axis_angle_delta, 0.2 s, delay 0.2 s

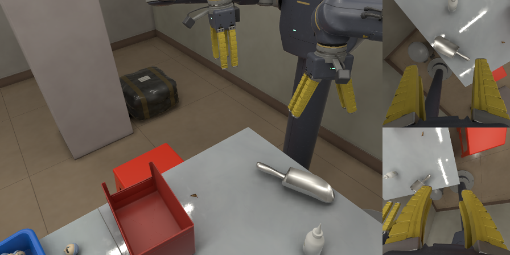R 514 -58 1211, 2 12 -99, -56 -82 -10, 64. L 483 236 1143, 12 12 -99, 73 -68 1, 110. Camera 1132 463 1632, -51 -58 -64, -70 71 -7

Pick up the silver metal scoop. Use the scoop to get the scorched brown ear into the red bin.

right position: 7.3 1.9 -3.4; rotation: 0.17 -0.04 -0.98 18.4; gripper: 5.5
left position: 0.6 -0.5 -3.7; rotation: 0.09 -0.22 0.97 18.0
